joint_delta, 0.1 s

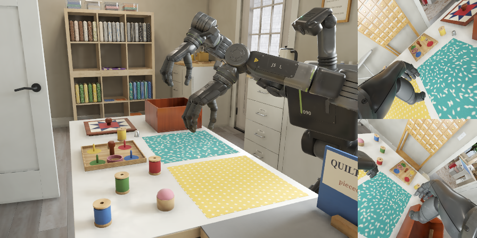R joints 144 35 -105 80 91 -78 49, 644 -196 202, 0 0 -100, 100 -9 0, 46, tips 15 16 125, 21 77 126, 4 77 125, -12 78 122, -27 80 109. L joints 116 12 -82 69 71 -76 44, 677 -10 94, -1 0 -100, -97 26 1, 46, tips 15 -16 124, 21 -77 125, 4 -77 125, -12 -78 122, -28 -80 109. Torso joints 117. Base. Camera 1148 654 328, -49 -83 -25, -86 51 0

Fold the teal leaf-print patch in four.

R467524491554464531540499t500500500i500500500m500500500r500500500l500500500 L478505493515482515513501t500500500i500500500m500500500r500500500l500500500 B500500500
